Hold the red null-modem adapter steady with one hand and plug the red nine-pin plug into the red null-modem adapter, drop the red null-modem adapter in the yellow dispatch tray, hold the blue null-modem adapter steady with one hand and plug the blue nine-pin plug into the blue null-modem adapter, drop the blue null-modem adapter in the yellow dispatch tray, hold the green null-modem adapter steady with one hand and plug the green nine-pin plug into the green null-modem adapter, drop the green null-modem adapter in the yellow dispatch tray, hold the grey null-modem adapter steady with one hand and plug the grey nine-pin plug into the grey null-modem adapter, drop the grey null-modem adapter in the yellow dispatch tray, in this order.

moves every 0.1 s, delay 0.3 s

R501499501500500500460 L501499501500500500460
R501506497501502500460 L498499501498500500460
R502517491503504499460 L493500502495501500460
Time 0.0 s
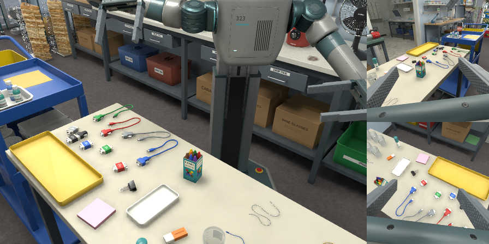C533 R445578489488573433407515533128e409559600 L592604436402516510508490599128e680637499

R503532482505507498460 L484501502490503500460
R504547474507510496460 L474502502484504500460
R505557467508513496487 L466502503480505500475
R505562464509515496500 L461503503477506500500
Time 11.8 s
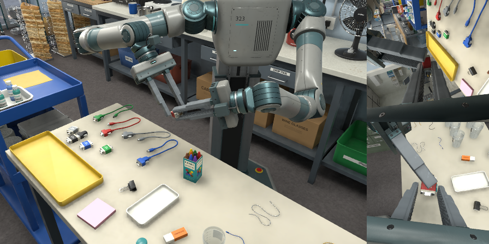C533 R493618447546575452416518448041e409590540 L493618443408533522530594484015e610631482

R458517522512518502500
R457519520513520502500
R458519520513521502500
R458519522512522503500
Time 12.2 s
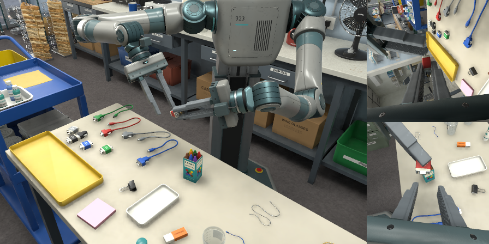C533 R484623455541578452412520457041e405582552 L493617443408533522530594484015e610631482

R459519524512523503500
R461519526511524503500
R461520527510524503500
R461520527509524504500
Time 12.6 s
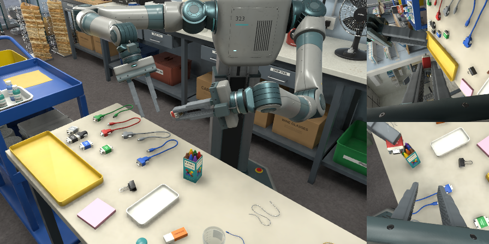C533 R471629461529585455405522480041e404575560 L493617443408533523530594484015e610631482

R461520527509524504500
R462519527508524504500
R462519527507524505500
R461519527507525505500
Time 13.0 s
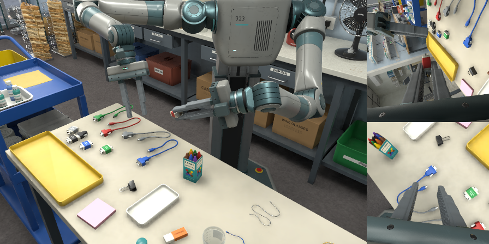C533 R459635468515590459402520507041e404567567 L493617443408533523530594484015e610631482

R461519527506525505500
R461519527505525505500
R461519528504525506500
R462519527503525506500e501496508
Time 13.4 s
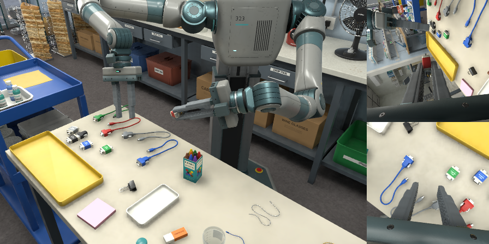C533 R447641476502593464407514534041e404561572 L493617443408533523530594484015e610631482

R463520527503525506500e501498504
R465523525502525506500
R468526523502525507500
R473528519501523507500
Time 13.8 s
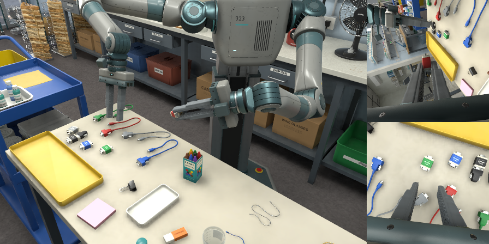C533 R434648484488595470419508557041e405557576 L493617443408533523530594484015e610631482

R480526515500520506500
R487521510500515505500
R493513507
hold
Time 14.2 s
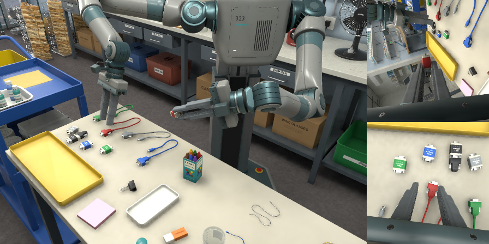C533 R425656491475594476436502576041e405558576 L493617443408533522530594484015e610631482

hold
hold
hold
R500508499499501500500
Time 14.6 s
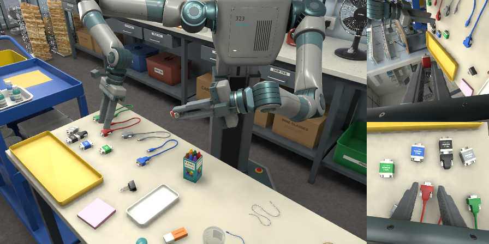C533 R422660492469593479444500583041e405561573 L493617443408533522530594484015e610631482

R498517497
R498523497
R499522499
R501515500
R501508501
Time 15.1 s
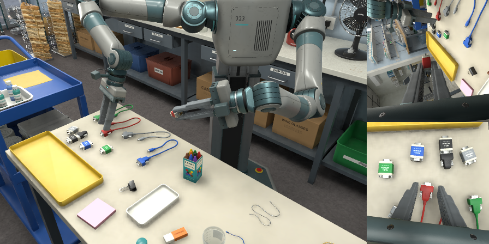C533 R422662492469593479444500583041e404562572 L493617443408533522530594484015e610631482

hold
hold
hold
R501499501500500500460
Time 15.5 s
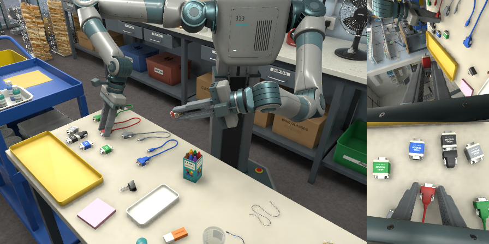C533 R421668491469593479444501583041e404565570 L493617443408533522530594484015e610631482

hold
hold
hold
hold
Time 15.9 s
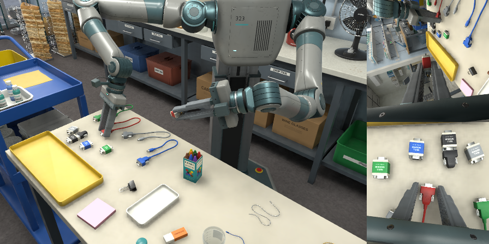C533 R421669491469593479444501583030e404565570 L493617443408533522530594484015e610631482

hold
R501483501500497500500 L500496501
R502467500501493498500 L499492501
R503448500500487497500 L498488501
R504438500500482495500 L497484501
R505432500499478494500 L496482500
R505429499499476493500 L495479500
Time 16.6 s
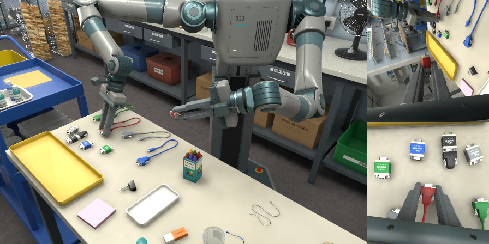C533 R421666491470593478443500582030e404563572 L493617443408533523530594484015e610630482

R505428498498475493500e516462539 L494477500
R505428498498475494500e515470537 L494475500499500500500
R505428498497475494500e514478534 L493475500
R506429499496475495500e512486531 L493474500
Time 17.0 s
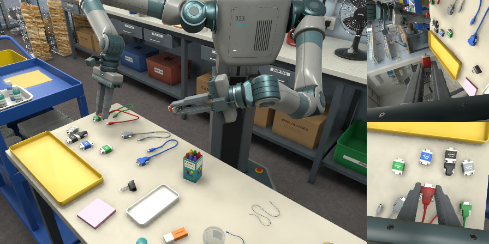C533 R422647491480594473427504569030e408549582 L491612443408533523530594484015e608627481

R509432497495474495500 L493474500
R514436494494474495500 L494474500
R520441490494474495500 L494473500e487481495
R525447485493475496500 L493474500499500500500e488480495
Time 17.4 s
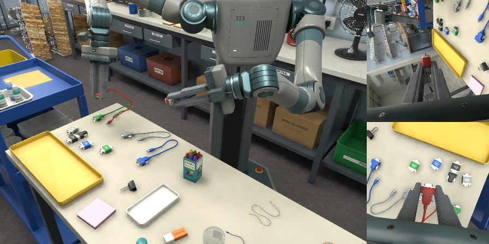C533 R423625490493594468412510547030e412540594 L489605442408533523530594484015e606622478

R532454481492475496500 L493474500e492477493
R538460476491476496500 L493474500e497473490
R545467472491476497500 L494474500e498474491
R551472468490476497500 L494474500
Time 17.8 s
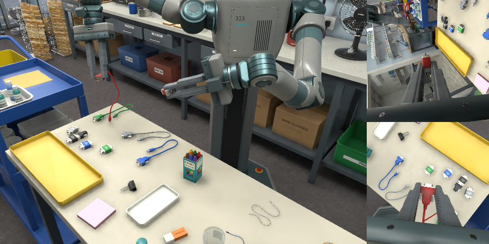C533 R428607488508592462404517521030e413541598 L487597442408533523530594483015e603617477

R556477464489476497500 L494475500
R559480463489477497500 L494477500
R561481461488477497500 L495481501499500500500
R561482462487478497500 L496483501
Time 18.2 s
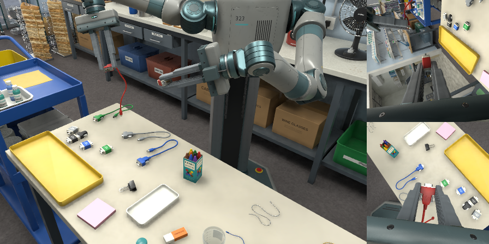C533 R440596479521588458402521495030e409548591 L484590442409534522530594483015e602609474

R559482462487479497500 L496487503
R556483465487480497500 L496491503e498489498
R545486470490485498500 L496494505e500490497
R534490475492490499500e509542443 L496497505e502491497
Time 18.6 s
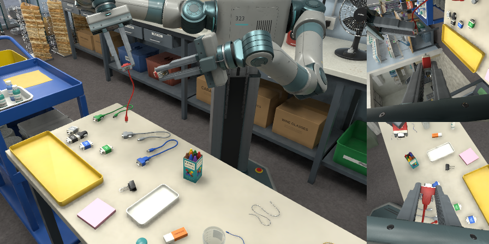C533 R458590467534582455407521469030e404561573 L482584441409534522530594482015e600604473

R524493480e510528455 L497499506
R518496484e509519465 L497500507
R512497489499499500500e507511475
Re505506484
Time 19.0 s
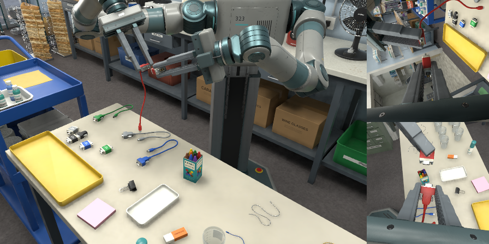C533 R472586457545576452415519450030e405580551 L480582442409534522531593482015e601601472

L500499502
hold
hold
hold
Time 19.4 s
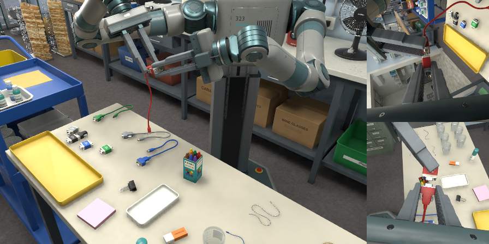C533 R476586453546575452416518448030e407584542 L479582443409534522530594482015e601601472

hold
hold
hold
hold
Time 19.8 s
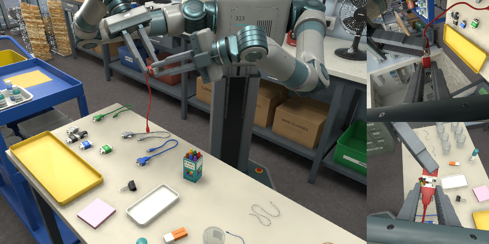C533 R477586452546575452416518448030e407584542 L479582443409534522530594482015e601601472

hold
hold
hold
R502497500499499499500
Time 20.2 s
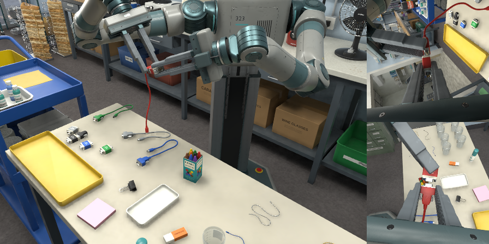C533 R477586452546575452416518448030e407584542 L479582443409534522530594482015e601601472

R502497499498499498500
R503496498 L501499502
R503496497498500498500 L500499503
R504496497 L499500504500501500500
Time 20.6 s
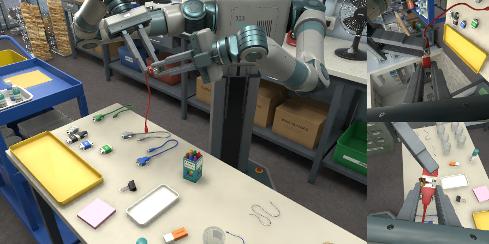C533 R477585452546575452417518448030e407584542 L479582443409534522530594482015e601601472

R505496495498500499500 L498500507
R507495493497500498500 L496501510501502500500
R508493491496500498500 L494502513501503499500
R508493491 L493502514
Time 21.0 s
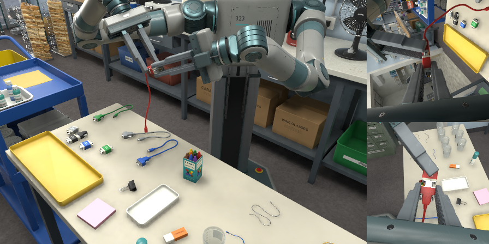C533 R477585451547573451417519447030e407585542 L479582443409534522530593482015e601601472

R506494492496501498500 L493502514
hold
R506495494 L493503514
R505496496497500498500 L496501510500503500500
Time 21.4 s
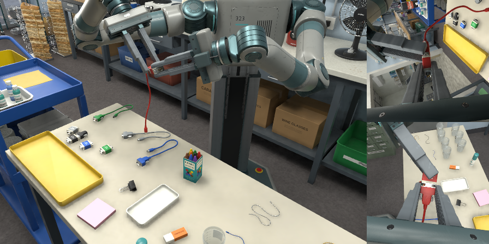C533 R478584450548573451417518447030e408585540 L479582443409534522531593482015e601601472

R503497499499500499500 L499500506500501500500
R502498500500500500500 L501499503
R501499502 L502499500500500500500
R501499502501500500500
